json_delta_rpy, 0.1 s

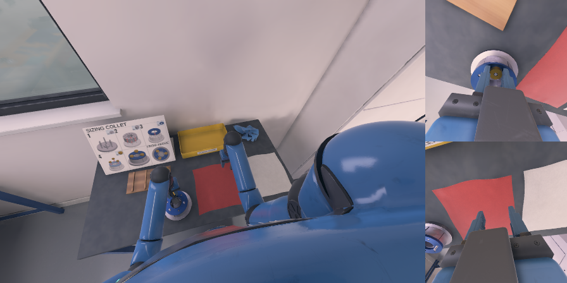R 430 -259 117, 0 1 -100, -15 -99 -1, 54. L 398 70 82, -2 1 -100, 5 -100 -1, 27. Base. Camera 97 -28 876, 54 -22 -81, -38 -92 0

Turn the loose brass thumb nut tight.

{"left": {"grip": 0.23}}
